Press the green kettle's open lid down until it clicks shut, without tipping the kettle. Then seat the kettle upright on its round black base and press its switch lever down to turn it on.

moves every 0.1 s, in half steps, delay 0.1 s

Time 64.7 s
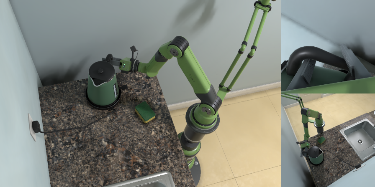C560 R476811475404509528526569568064

R506516498499500498506
R516514495
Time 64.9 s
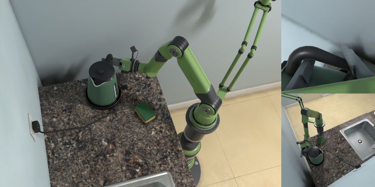C560 R476811475404509528526570567069

R532506489
R553500486
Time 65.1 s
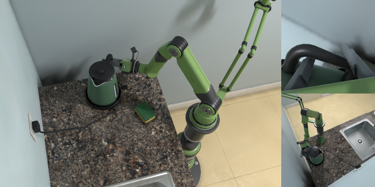C560 R477813475404509528526569567070

R568498479497496500500
R573498472493492501500
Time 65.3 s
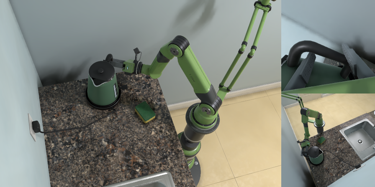C560 R482813474404510528526569567070

R563500464483486498500
R544506456472474494500
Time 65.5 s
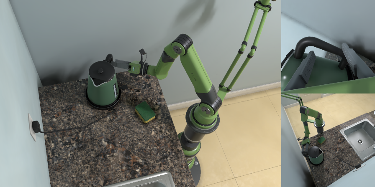C560 R489812471404510525525571566070

R532514451461466487500
R534524449457462478500
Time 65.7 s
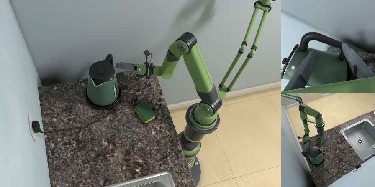C560 R494813467402513518521576562070

R536528445460460470460
R528528439472458466460
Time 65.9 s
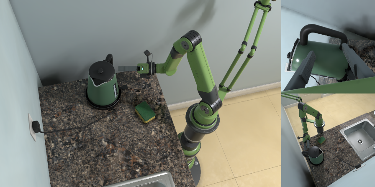C560 R497815462402521503519583553070

R517528435484456464460
R510528433494456461500
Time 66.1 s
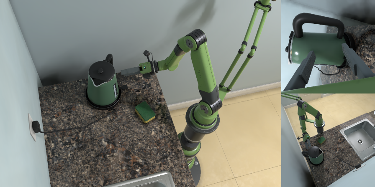C560 R500817457406531487522586547070

R509528444502460458460
R511526463512466454460
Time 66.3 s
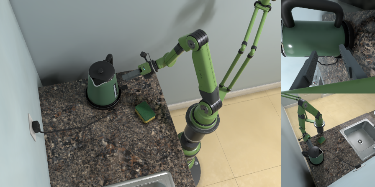C560 R501820450414542472525584548049

R511526486522472454465
R509526508530478458500
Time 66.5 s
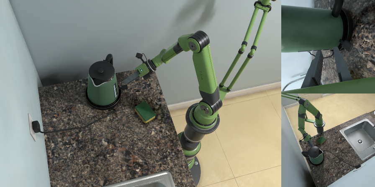C560 R502823446425555464531578554020

R501530517533484461500
R491536515532488466500
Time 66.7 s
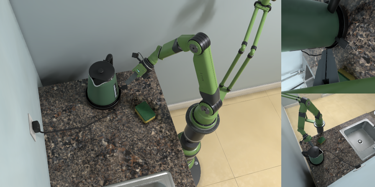C560 R503825446437569465537567564000

R485536507525490474500
R484530503519492482500
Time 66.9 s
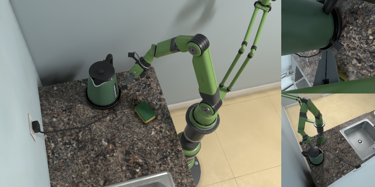C560 R502829448447579470541555573000

R488520502511496488500
R493510501506498495500
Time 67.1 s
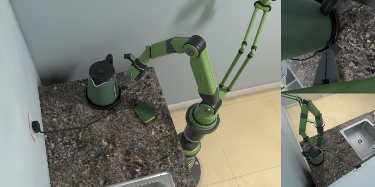C560 R501832448453584474542547578000

hold
R500500500
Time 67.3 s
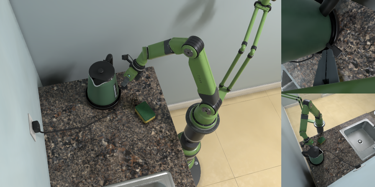C560 R500833448455586476542544579000

hold
R500500500
R500510503
R499522506
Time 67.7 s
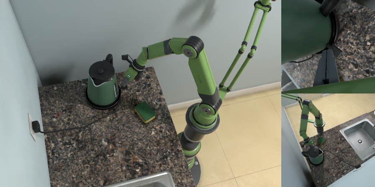C560 R500833448455586476542544579000

R499530506
R501530504
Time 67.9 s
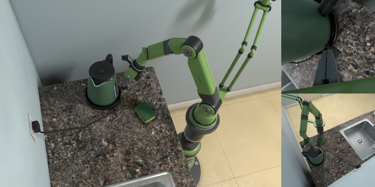C560 R500835449455586476542544579000

R501522502
R500514500
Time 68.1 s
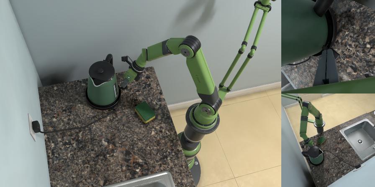C560 R500838449455586476542544579000

hold
hold
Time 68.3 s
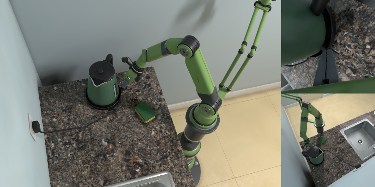C560 R500839449455586476542544579000

hold
R500492500
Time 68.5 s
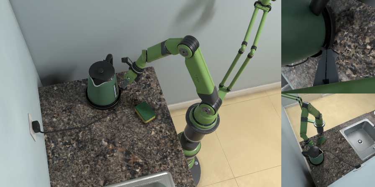C560 R500839449455586476542544579000

R500482500
R501464502501500502500
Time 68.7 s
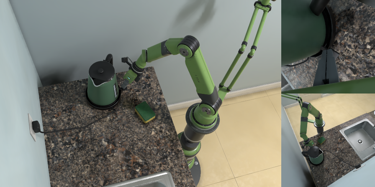C560 R500839449455586476542544579000

R504448505503502503540
R512432511503504507540
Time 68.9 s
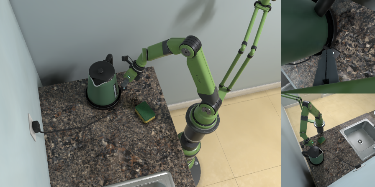C560 R500835449455586477542544580000

R521422516507508512540
R533414522514510517540
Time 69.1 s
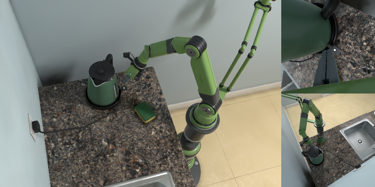C560 R501828451452585479542544579003

R540412524516512520540
R545416523516512520540
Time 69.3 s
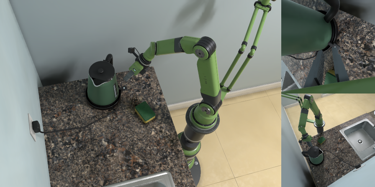C560 R504820453446583485542542580029

R544424519515512519540
R536442512514510514540
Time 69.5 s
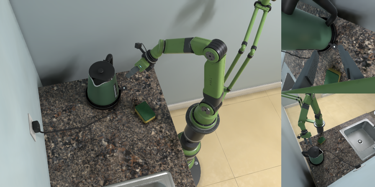C560 R509811455440579492543541580057

R523464507509508508540
R511484504505504503500
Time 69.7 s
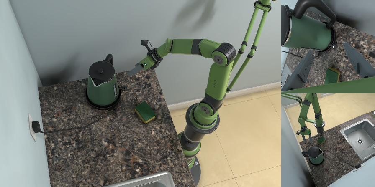C560 R512806456436577497544540581086

R504494502
hold
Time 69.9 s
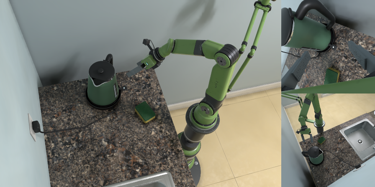C560 R513805457435576499544539581104

hold
hold
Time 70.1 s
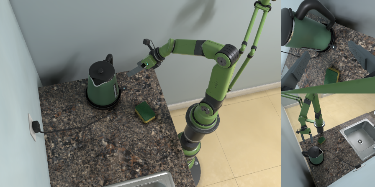C560 R513805457435576499544539581104

hold
hold
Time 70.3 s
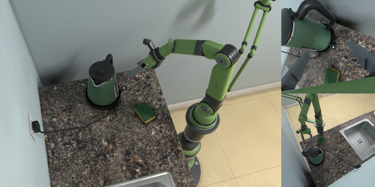C560 R513805457435576499544539581104

hold
hold
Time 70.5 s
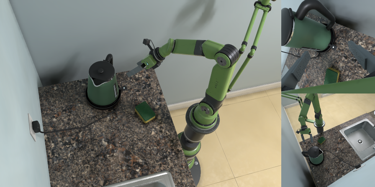C560 R513805457435576499544539581104

hold
hold
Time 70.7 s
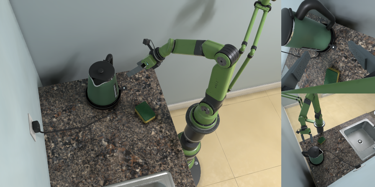C560 R513805457435576499544539581104

done
